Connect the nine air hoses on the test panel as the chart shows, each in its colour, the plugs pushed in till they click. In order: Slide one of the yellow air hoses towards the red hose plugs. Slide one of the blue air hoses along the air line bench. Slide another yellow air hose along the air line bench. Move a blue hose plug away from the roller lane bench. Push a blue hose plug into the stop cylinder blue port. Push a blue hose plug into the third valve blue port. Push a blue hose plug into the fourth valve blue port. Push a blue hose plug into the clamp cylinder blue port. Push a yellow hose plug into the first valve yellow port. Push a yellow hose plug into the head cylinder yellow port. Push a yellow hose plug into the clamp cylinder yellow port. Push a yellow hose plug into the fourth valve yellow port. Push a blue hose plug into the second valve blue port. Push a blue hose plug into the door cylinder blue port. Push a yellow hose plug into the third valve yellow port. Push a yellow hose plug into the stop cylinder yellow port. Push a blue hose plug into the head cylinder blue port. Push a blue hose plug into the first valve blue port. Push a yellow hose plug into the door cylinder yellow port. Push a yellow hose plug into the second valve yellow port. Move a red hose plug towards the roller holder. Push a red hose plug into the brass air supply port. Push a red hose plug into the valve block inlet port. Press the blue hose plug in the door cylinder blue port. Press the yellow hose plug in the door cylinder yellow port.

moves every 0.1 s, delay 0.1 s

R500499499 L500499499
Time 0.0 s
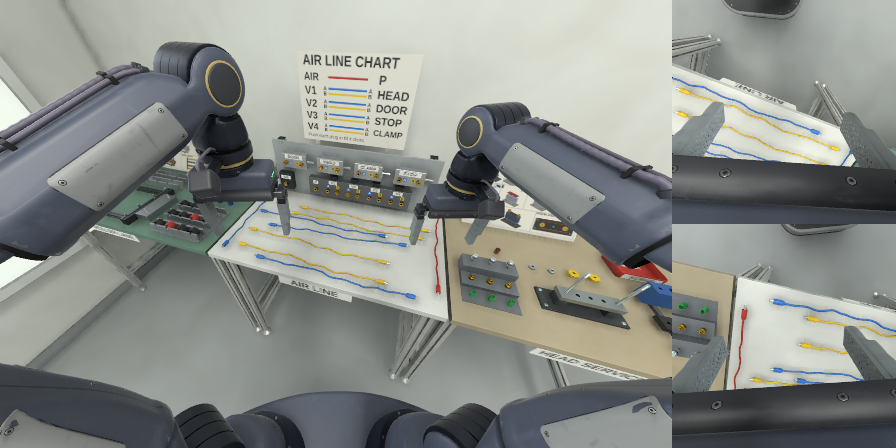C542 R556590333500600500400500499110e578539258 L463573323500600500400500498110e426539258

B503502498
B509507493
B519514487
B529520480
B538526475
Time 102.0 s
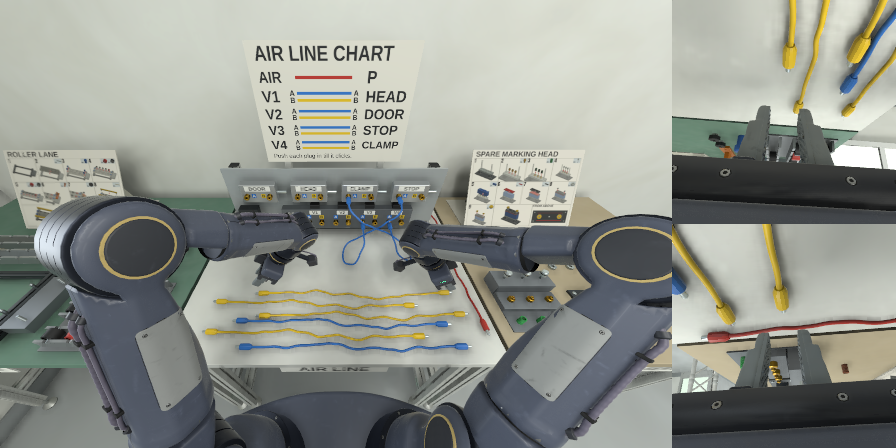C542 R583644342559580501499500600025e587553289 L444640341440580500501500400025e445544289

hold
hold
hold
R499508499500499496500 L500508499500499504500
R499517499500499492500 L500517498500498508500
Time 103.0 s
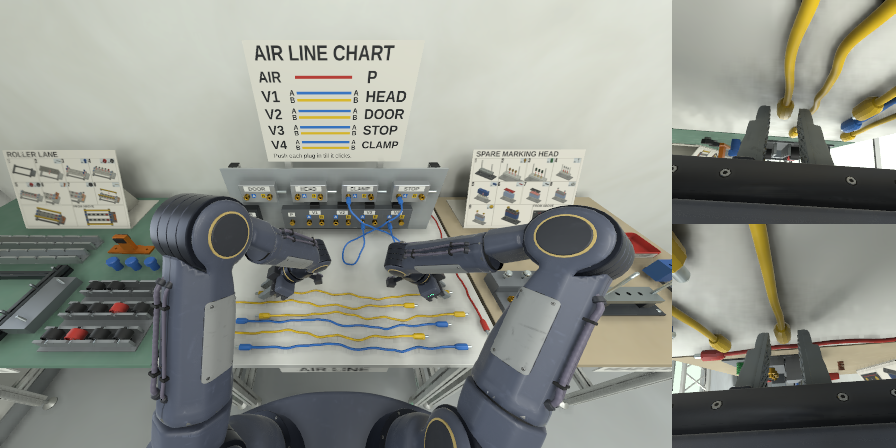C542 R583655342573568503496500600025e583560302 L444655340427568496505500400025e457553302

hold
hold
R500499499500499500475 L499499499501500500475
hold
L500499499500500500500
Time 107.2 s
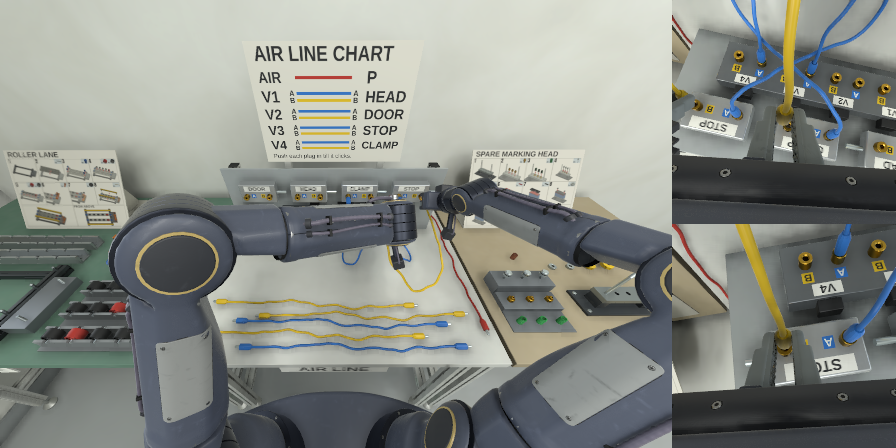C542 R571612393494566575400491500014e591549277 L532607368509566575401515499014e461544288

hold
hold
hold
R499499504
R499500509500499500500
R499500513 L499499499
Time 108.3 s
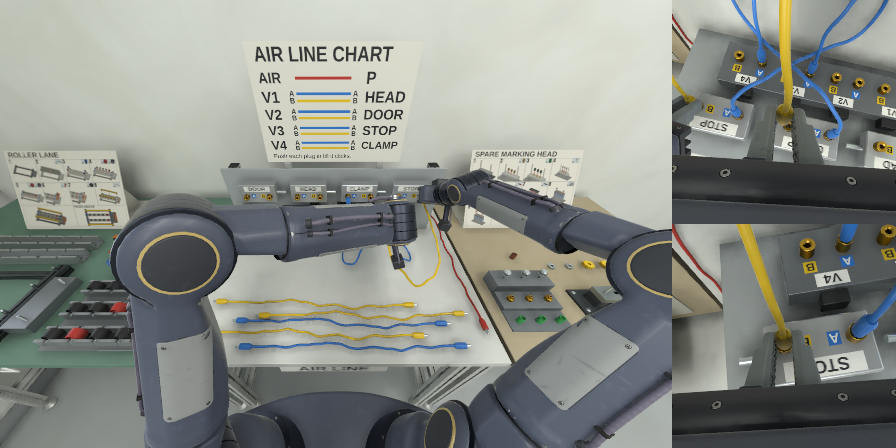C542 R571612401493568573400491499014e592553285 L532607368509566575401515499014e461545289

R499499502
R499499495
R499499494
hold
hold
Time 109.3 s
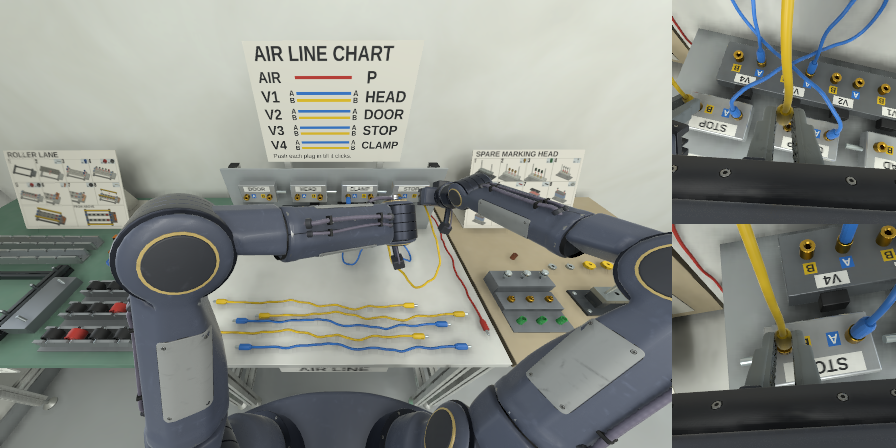C542 R572612399494566575400491499014e592552282 L532607367509566575401515499014e461545288

R498496483 L481499499
R498489470 L466499499
R497482461 L454499499
R486481463 L447499499
R473485473 L445499499
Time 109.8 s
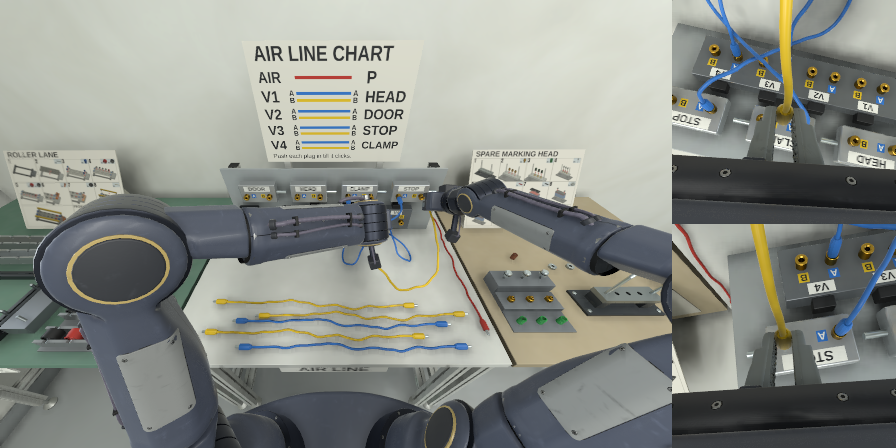C542 R571607386494566575400491499014e589547271 L517607367509566575401515499014e451542284

R457492486 L445500500
R447497494 L447500499
R442499498e496502519 L456500499
R443499498 L470499499
R447501501 L484499499
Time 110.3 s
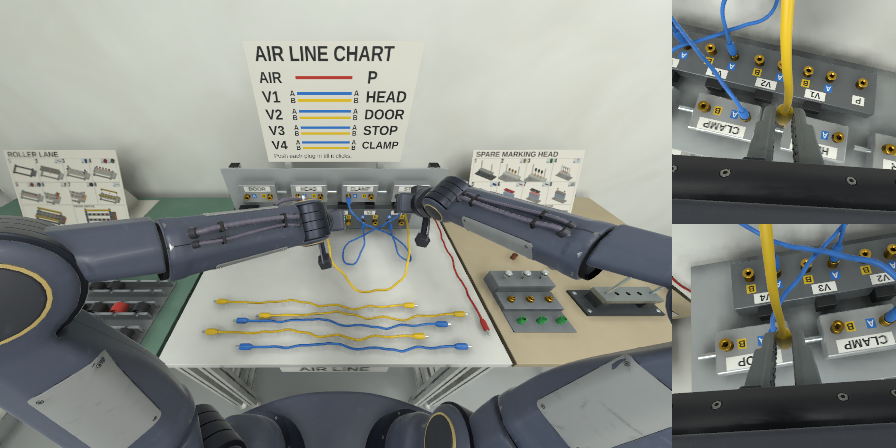C542 R547604381494566575400491499014e585544269 L492607367510566575401515499014e435539274

R453504505
R467510516
R481515525
R493515526
R498512521
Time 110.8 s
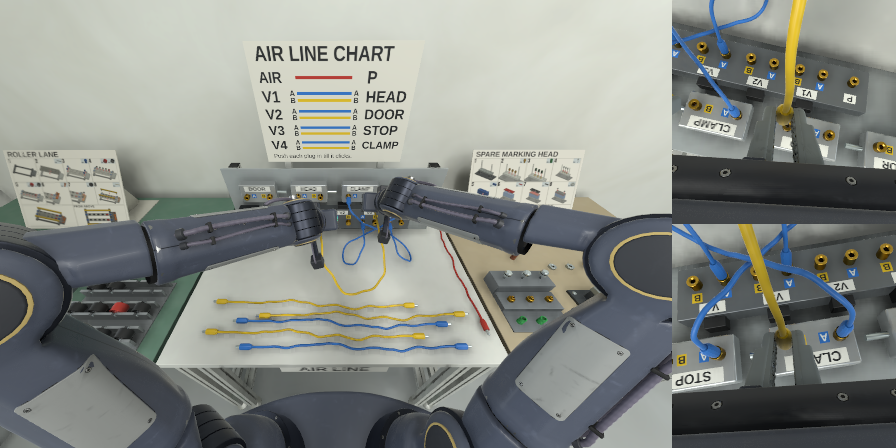C542 R529609389494567574400491499014e580547285 L490607367509566575401515499014e433539272

R500506511
hold
hold
hold
hold
hold
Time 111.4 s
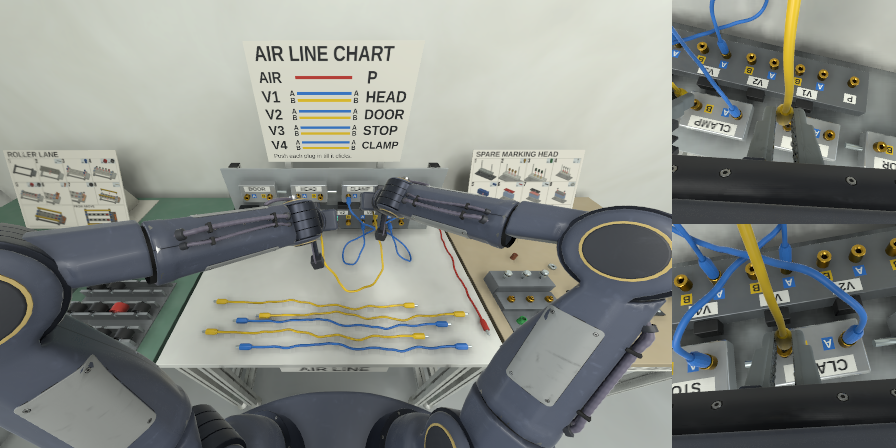C542 R529612393494566575400491499014e579550291 L490607367509566575401515499014e433539271

L500500499
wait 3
R501498503498500500500
R501498508496500500500
R501499513496500500500
R500500514
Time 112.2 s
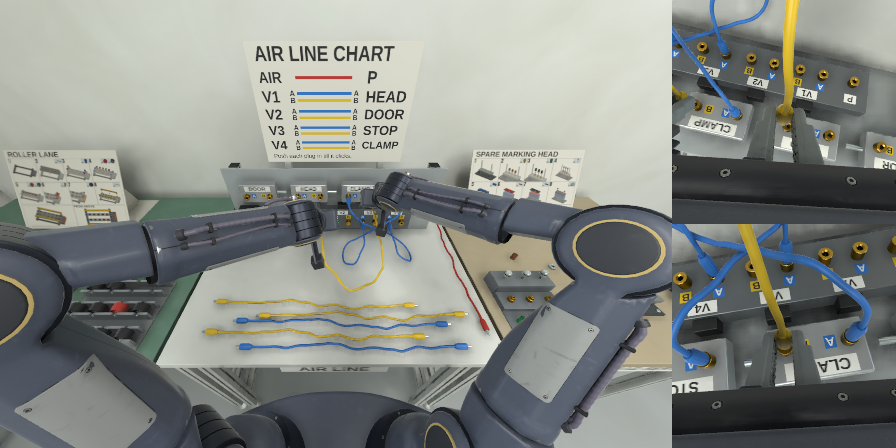C542 R529612395494569572400491500014e579551292 L490607367509566575401515499014e433539272

R500499516
R500499516 L500499499
R500499510
R500499508
R500499501
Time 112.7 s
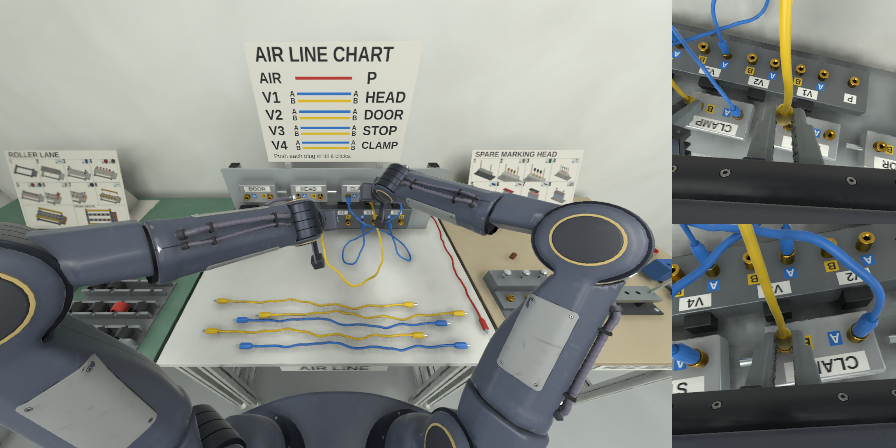C542 R529612401494571570400491500014e578554299 L490607368509566575401515499014e433539273

R500499495e504498494
R500499493
hold
hold
hold
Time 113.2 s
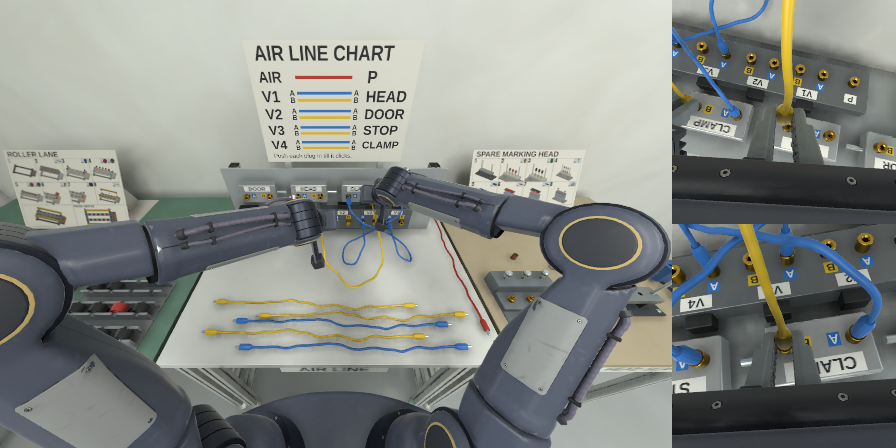C542 R530612399494569572400491500014e579553296 L490607367509566575401515499014e433539272

hold
hold
hold
R500499491 L492499499
R500497482 L482499499
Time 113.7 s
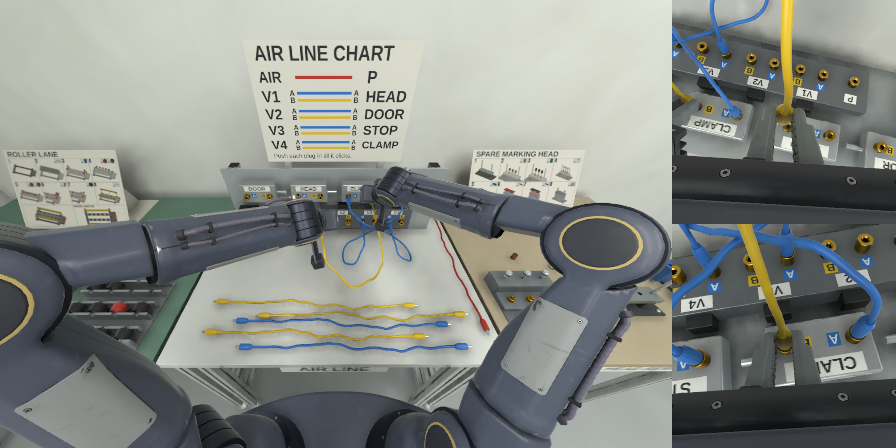C542 R530612399494570572400491500014e580553296 L490607367509566575401515499014e433539271

R499489470 L467499498
R496482462 L455499498
R486480463 L446499499
R472485473 L446499499
R457493486 L445500500
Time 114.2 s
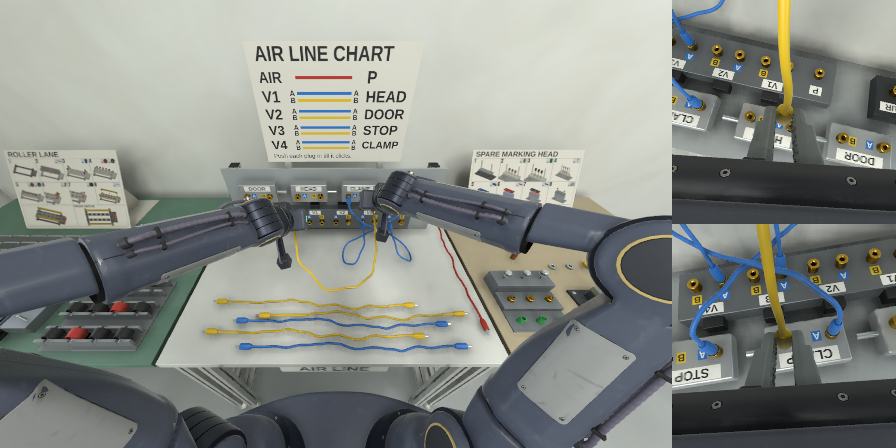C542 R526605383494569572400491500014e580547284 L469607367510566575401515499014e426539263

R448497495 L449500500
R444499498e474507532 L458500499
R444499498e471509531 L470499499
R447501500 L485498499
R452504505 L495499499
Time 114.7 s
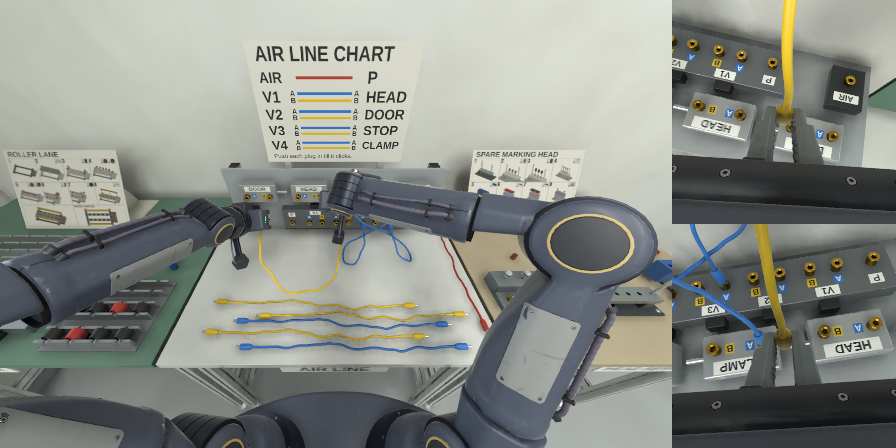C542 R499604381494570571400491500014e569549295 L448607367510566575401515499014e422540254

R468510516
R483515525
R493516526
R499512521
R501506511
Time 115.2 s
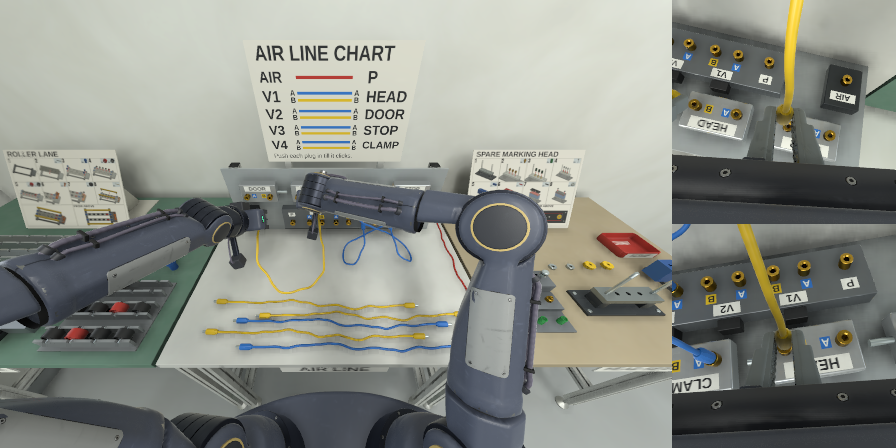C542 R487611390494570571400491500014e556555307 L448607367509566575401515499014e422540253

hold
hold
hold
hold
hold
R501499499
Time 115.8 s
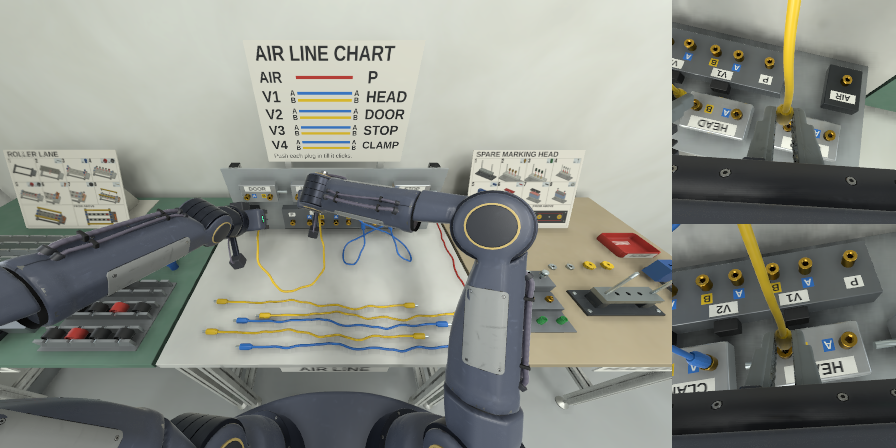C542 R487612393494569572400491500014e555557308 L448607367509566575401515499014e422540253

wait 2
R501500499
hold
R501499502
R501499506
R501499511499500500500
R501499514
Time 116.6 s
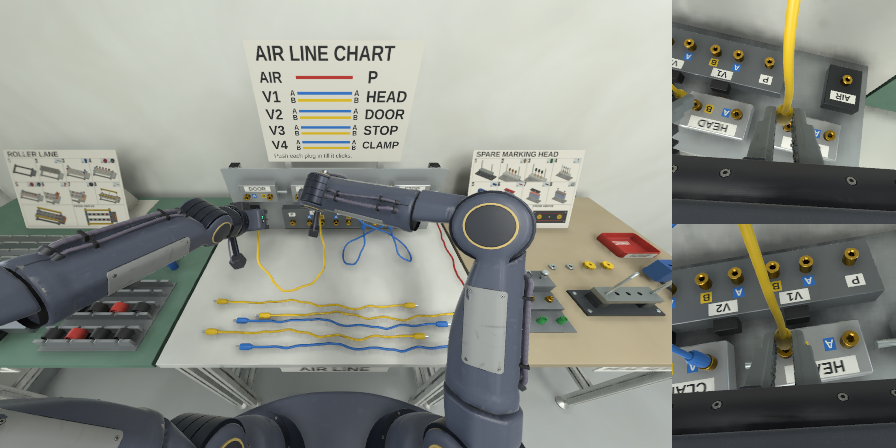C542 R487612394494570572400491500014e555557309 L448607367509566575401515499014e422540253

R501499515
R501500516
R501500516 L501500499
R501500514
R501500505
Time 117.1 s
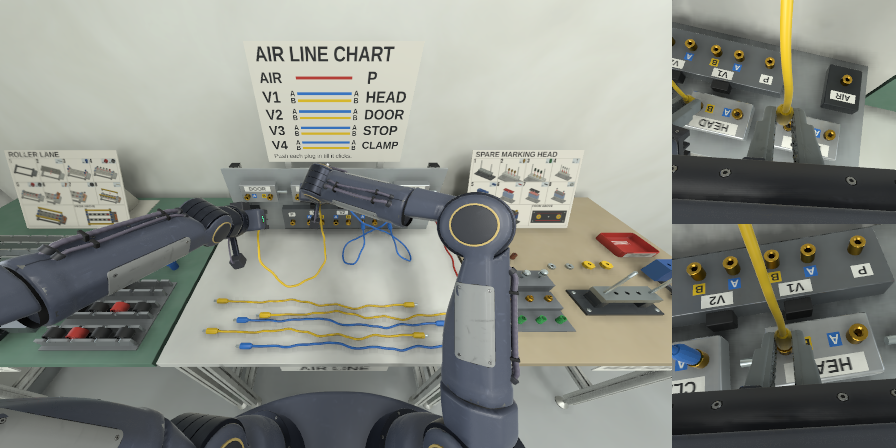C542 R487612401494571570400492500014e553561313 L448607367509566575401515499014e422540254

R501500498e505499499
R501500494
R501499493 L501499499
hold
hold
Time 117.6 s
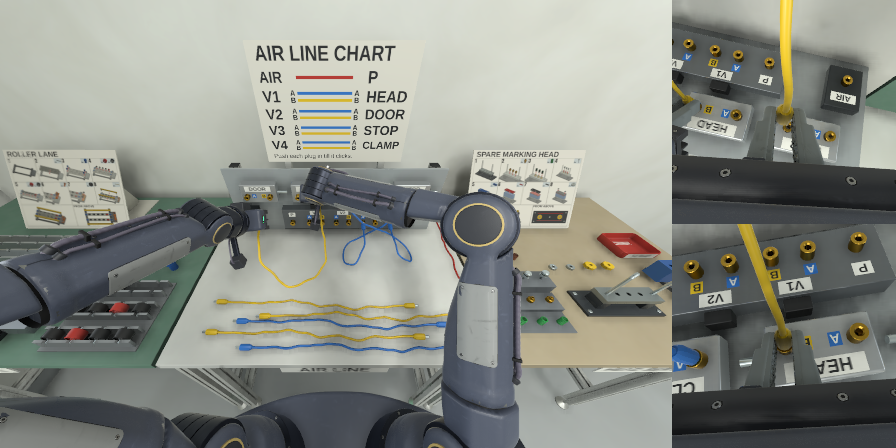C542 R487612399493570572400491499014e554560312 L448607367509566574401515499014e422540253

hold
R500499501
R500499506
R501499507
hold
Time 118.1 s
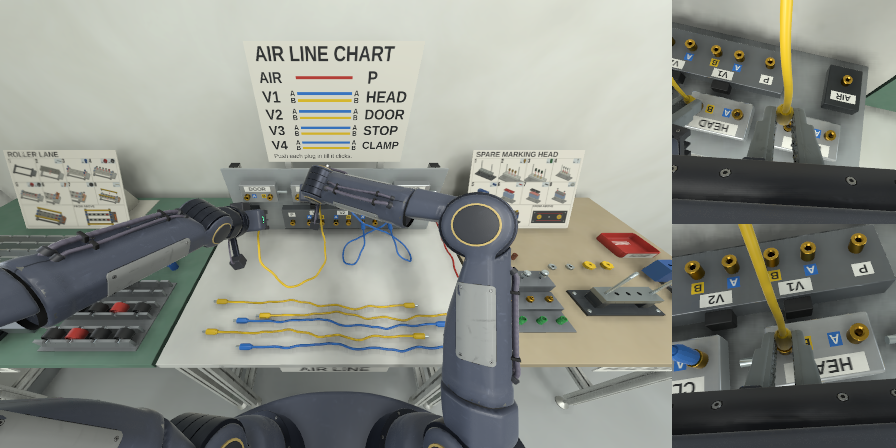C542 R487612400494571571400491500014e553561313 L448607367509566575401515499014e422540253

R501499504
R501499502502500500511
hold
hold
hold
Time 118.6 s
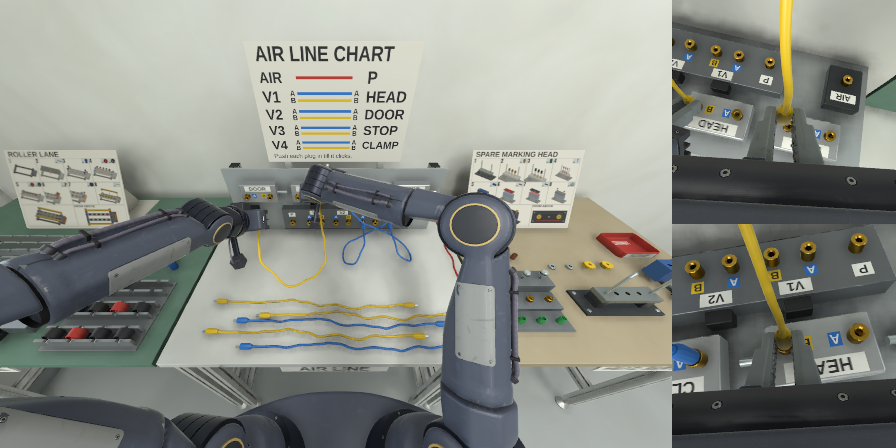C542 R487612400494571571400492500014e553561313 L448607367509566575401515499014e422540254

hold
hold
R501497496 L502499498
R501490489 L508501495500500497500
R503481480500501500500 L517503491500500492500
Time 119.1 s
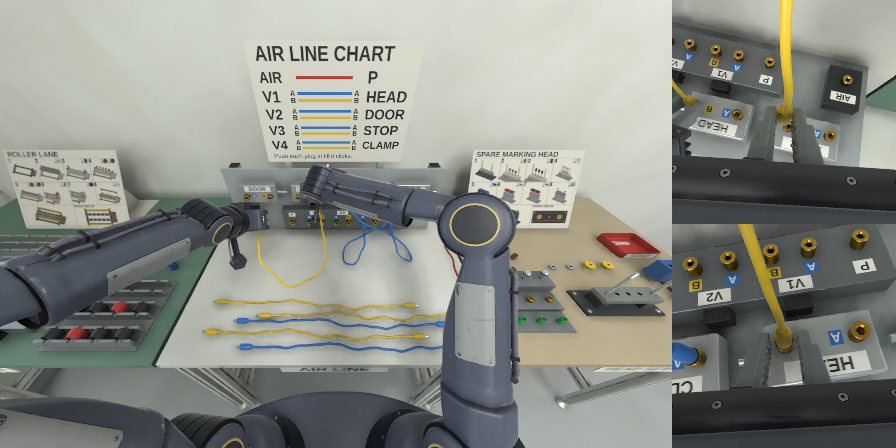C542 R487612401494570571400492500025e554561313 L448607367509566575401515499014e422540253

R509475471499506501500 L529504484500500487500
R518477466498512501500 L538507480500501483500
R533489467498516500500 L542510483500501482500
R543501472498517500500 L538512490500500484500
R539506481498514500500 L528512498500500489500
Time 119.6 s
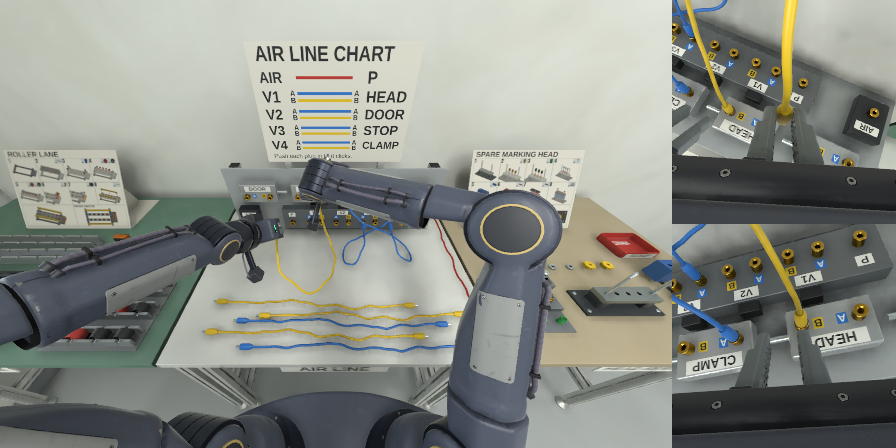C542 R495603387503571570401491513025e558552303 L462610360524562575407537499014e422540251

R527505487498510500500e511496492 L517510503500500494500
R518503490499507500500 L511508505500500497500
R517502491499506500500 L509506505501500498500
R517502491499506500500 L509507505501500498500
R517503491499506500500 L509508505500500498500e522495511
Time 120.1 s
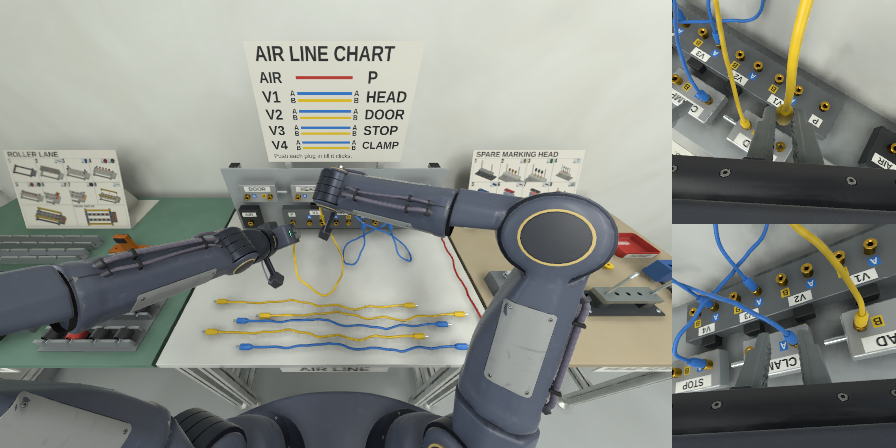C542 R508605380515573567405491531025e563549297 L471616362531559574412548499014e424539258

R521504488499507500500 L510511510500500498500e536493515
R528504485499509501500 L512514517e544495522
R532505483499511501500 L511516522e544499528
R536506481498513500500 L512520528e545504535
R543508476498516500500 L515525534e547510543
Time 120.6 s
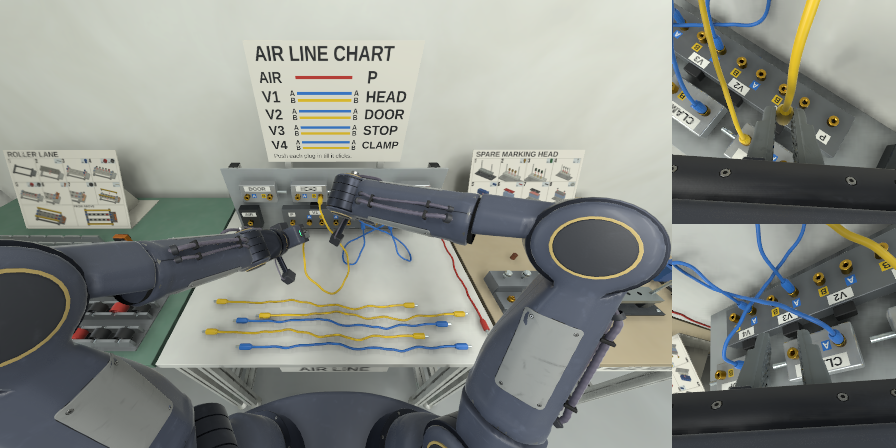C542 R521607374524574563411491544025e567546291 L477622369533558574413550500014e441537268

R543508476498516500500 L517530538e546518547
R536506480498513501500 L518531540e542523548
R521503488499508500500 L516527535e532524540
R509501494 L513521528e522520531
L508514517e513514520
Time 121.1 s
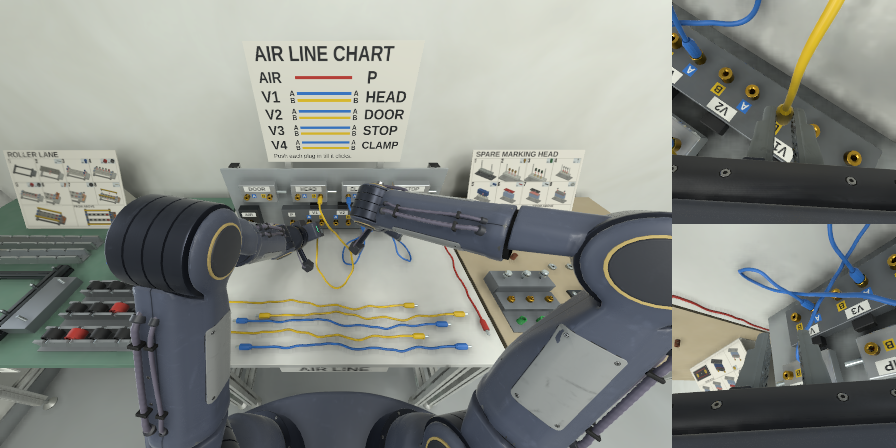C542 R539611365537576554423492564025e573544283 L485637388533558574413550500014e462546290

L503505507e506507509
R499499498 Le501502502
hold
L499499499
hold
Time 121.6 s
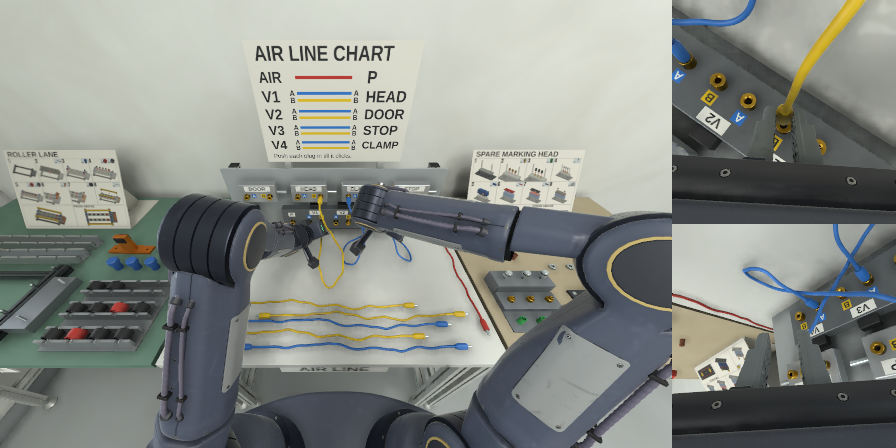C542 R539611364537576554424492564025e573543282 L487641393533558575413550500014e466550295

hold
R499500500 L499499499
hold
hold
hold
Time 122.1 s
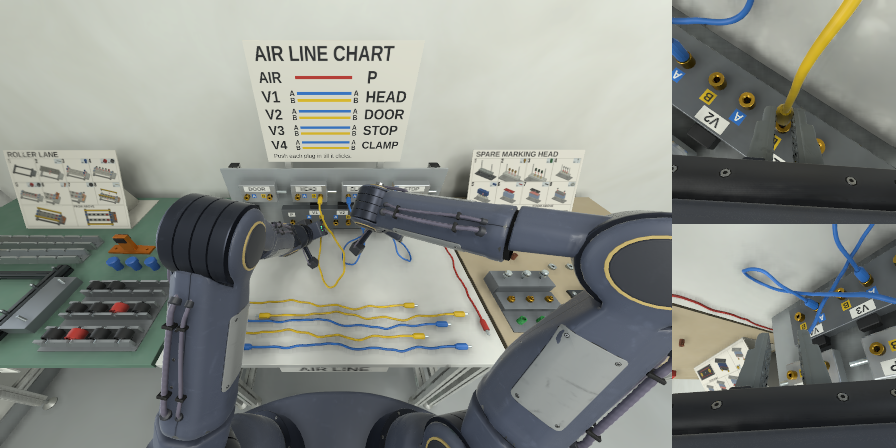C542 R539611364537576554424492564025e573544283 L487641393533558574413550500014e465550295

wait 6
L499500504
L499500509
L499499513
L499498515
L499499516
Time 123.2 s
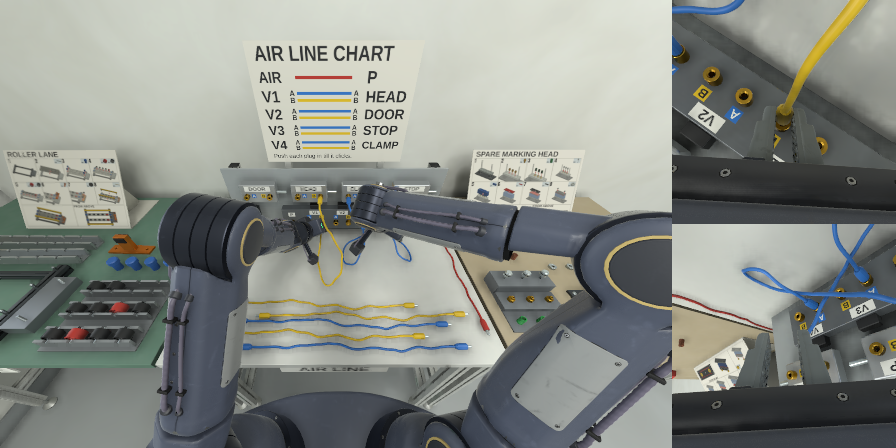C542 R539611364537576554424492564025e573544283 L487641397533558574413550499014e464551298

L499499518500500500500
L499499516
L499499510
L499499503
L499499497
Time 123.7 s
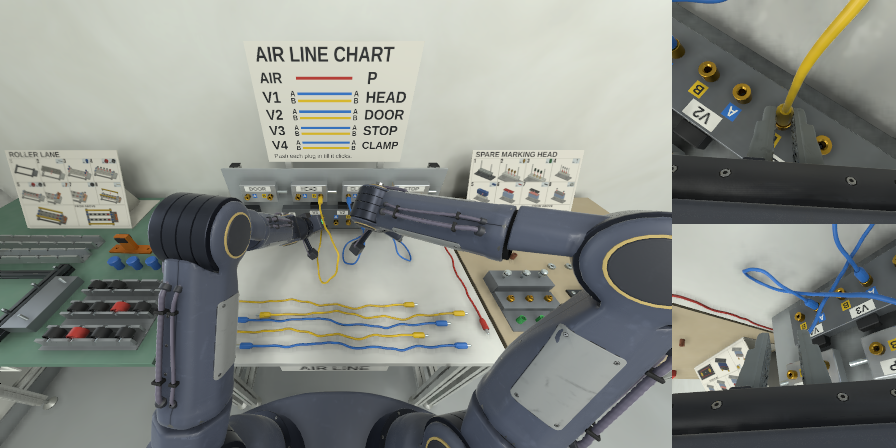C542 R539611365537576554424492564025e573544284 L487641401534559573413550500014e458552302

L499499495
hold
hold
hold
L500498503
